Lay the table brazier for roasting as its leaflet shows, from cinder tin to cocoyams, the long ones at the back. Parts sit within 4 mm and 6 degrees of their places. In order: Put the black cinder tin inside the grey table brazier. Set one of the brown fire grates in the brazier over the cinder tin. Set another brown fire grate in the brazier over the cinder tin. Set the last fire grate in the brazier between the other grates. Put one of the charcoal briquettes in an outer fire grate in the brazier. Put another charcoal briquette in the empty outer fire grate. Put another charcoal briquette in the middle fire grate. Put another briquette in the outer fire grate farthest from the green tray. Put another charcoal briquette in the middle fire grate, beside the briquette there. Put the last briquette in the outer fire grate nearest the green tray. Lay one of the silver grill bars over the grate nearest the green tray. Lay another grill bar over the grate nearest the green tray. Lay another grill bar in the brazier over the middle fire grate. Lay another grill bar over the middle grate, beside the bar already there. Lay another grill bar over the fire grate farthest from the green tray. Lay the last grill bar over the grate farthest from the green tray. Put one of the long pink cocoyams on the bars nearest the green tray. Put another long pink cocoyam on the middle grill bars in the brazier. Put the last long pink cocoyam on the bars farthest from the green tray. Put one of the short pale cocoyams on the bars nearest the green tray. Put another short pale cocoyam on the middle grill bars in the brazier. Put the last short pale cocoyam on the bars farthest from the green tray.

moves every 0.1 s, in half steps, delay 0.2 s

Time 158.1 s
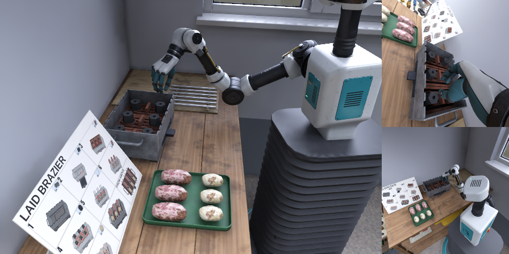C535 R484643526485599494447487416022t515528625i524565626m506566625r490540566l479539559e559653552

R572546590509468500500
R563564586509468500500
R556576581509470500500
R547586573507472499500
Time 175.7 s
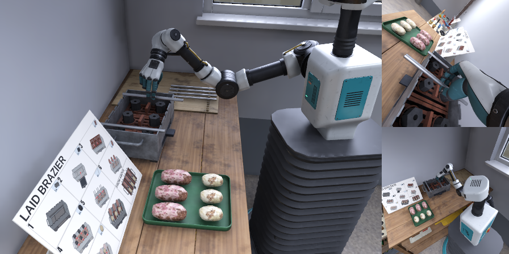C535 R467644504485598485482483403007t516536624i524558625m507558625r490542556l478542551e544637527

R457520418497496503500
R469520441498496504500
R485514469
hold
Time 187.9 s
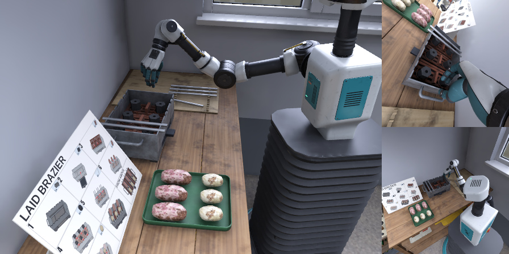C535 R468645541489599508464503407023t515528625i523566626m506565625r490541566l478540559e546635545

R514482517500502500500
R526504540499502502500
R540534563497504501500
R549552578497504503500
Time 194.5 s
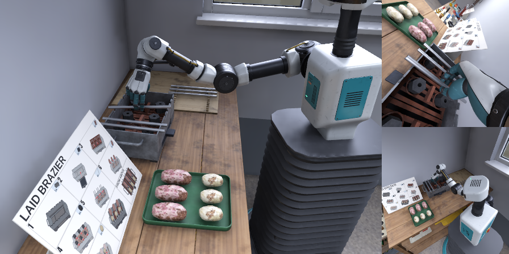C535 R459650499486599502485500401006t515536624i524556626m506558625r490542556l478542551e541627519

R503508497502504512500
R503512497502504516500
R503512499502504516500
R504514500
R504516500502502505500
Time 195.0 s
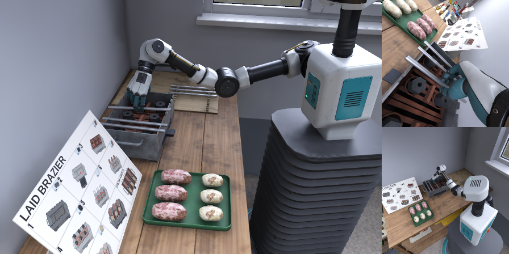C535 R459653499478598503483499401006t515536624i524556626m506558625r490542556l478542551e544634518

R503516497
R503514497
R503508497
R503502499
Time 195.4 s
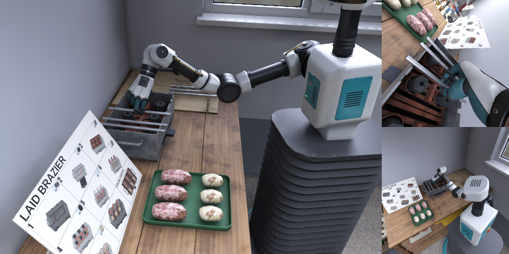C535 R459657499476597504482500402006t515536624i524556626m506558625r490542556l478542551e545638518

hold
hold
Rt501506499i499496499m500497499
Rt500499500i500501500m500500501
Rt500498500i500502500m500502500
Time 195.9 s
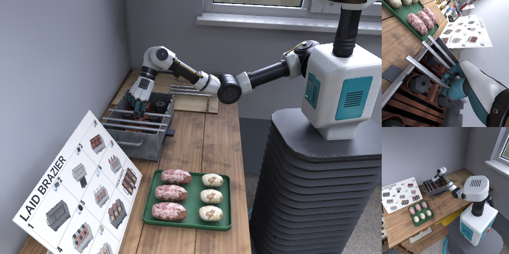C535 R459658499476597504482500402008t515535625i524556626m506559625r490542556l478542551e545638518

Rt500496500i500504500m500504500
Ri500504500
Rt500498500i500505500m500502500r500500501l500500501
Rr500500503l500499503
Rr500499504l501497504
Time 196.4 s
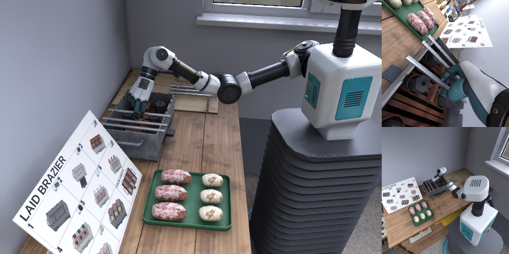C535 R459658499476597504482500402016t515531624i524561626m506562625r490542556l478542551e545638518

R503490499r500498507l500499504
R503476499r500499505l500499502
R504462506r500500504l500500502
R509452519500502500500r500500502
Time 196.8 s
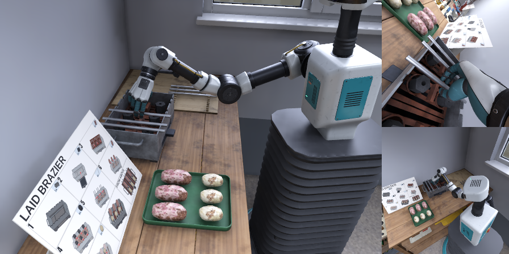C535 R459656499476597504482500402017t515531624i524563626m506562625r490540563l478540555e545638518

R518454545501506498500r500500502l501500502
R527460577501512498500
R534470602502514496500l500500502
R540478613502516496500l500500502
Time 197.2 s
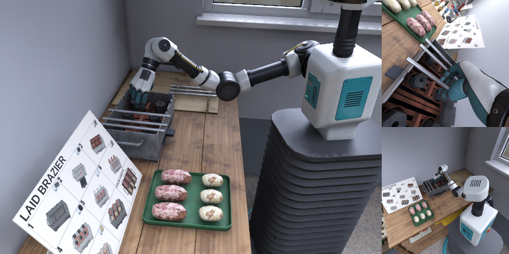C535 R462648510477597506477500403017t515531624i524563626m506562625r490540566l479539558e544637523

R541482612502514496500
R543488612503512497500
R545494613504510495500
R548502610504508495500
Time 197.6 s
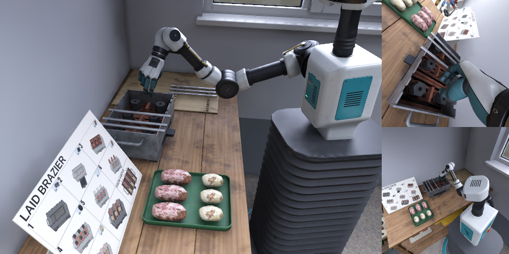C535 R469646529479597509469502405017t515531624i524563626m506562625r490540566l479539559e547642539

R553512608502504494500
R558522603502498494500
R563534597502492494500
R568546590502488494500
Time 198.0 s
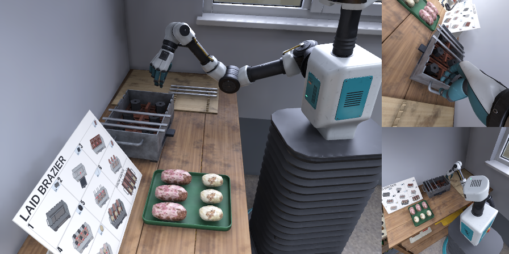C535 R478648550482598511467505406017t515531624i524563626m506562625r490540566l479539559e555645557

R571552583502486494500
R573554582502484494500
R572554581502484494500
R573554582502486494500
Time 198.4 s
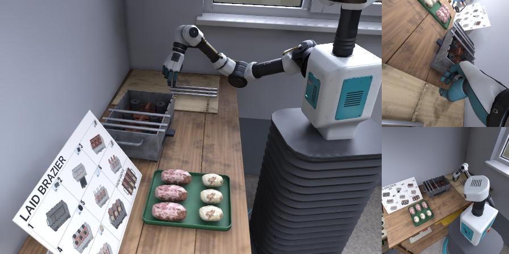C535 R491658567485598511475507403017t515531624i524563626m506562625r490540566l479539559e570647577

R572554581502486494500
R572554579502488496500
R561550570502490496500
R549546554501492498500
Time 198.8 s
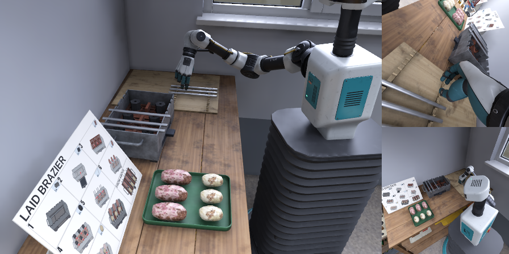C535 R507671584487598512486510402017t515531624i524563626m506562625r490540566l479539559e587641592

R528532530
R514516513
R506502502503500499500
hold
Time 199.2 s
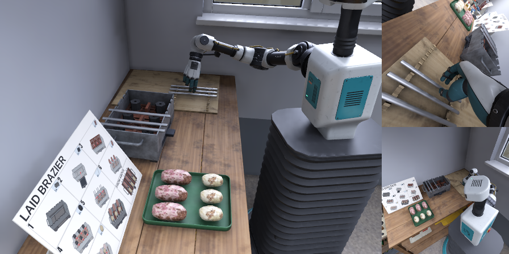C535 R511676590487599511488510401017t515531624i524563626m506562625r490540566l479539559e595636598

hold
R503496499
hold
R503500499t500497500i499502500m500503500
R503514497
R503528493499498502500
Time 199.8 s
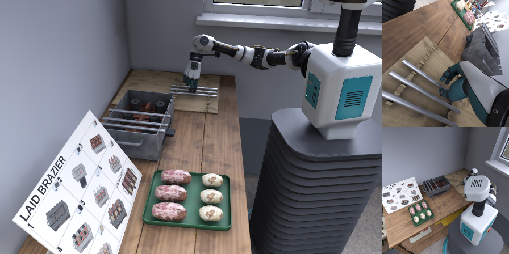C535 R512677590488598512489511401018t515531624i524564626m506563625r490540566l479539559e595637598

R502534494
R502528496
R503516499
R503504497
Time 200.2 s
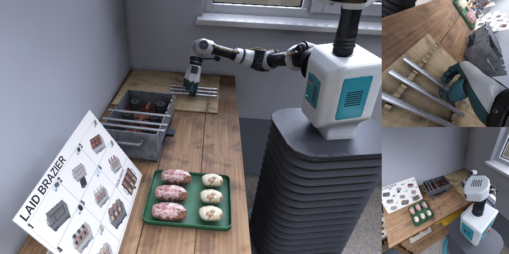C535 R511683590487598512489510401022t514528624i523565626m506565625r490540566l479539559e595640597

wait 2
Ri501501500
Rt501506500i501495500m500495500
hold
Ri500494500m500495500
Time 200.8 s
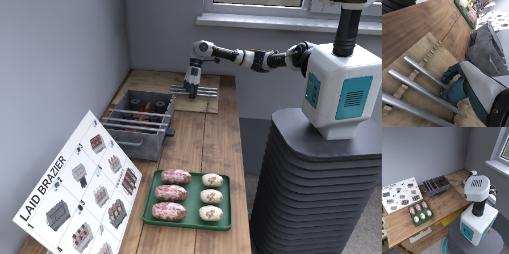C535 R512684590487598512489510401022t515529624i524565625m506565625r490540566l479539559e595640597

Rt500504500i499494500m500495500
Rt500504500i500494500m500495500
Rt500499500i500494500m500495500
Rt500505499i499498499m500499499
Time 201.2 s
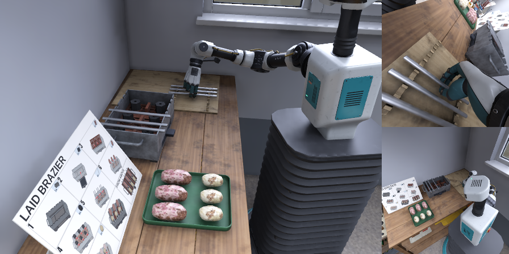C535 R512684590487598512489510401009t515534625i524558626m506559626r490540566l479539559e595640597

Rt501511497i498497498m500497498r500500498l500500498
Rt501516494i498496497m500496497r500500497l501500497
Rt501514495i499494497
R501488498t501513496i499492498m500493497r500500497l501501498
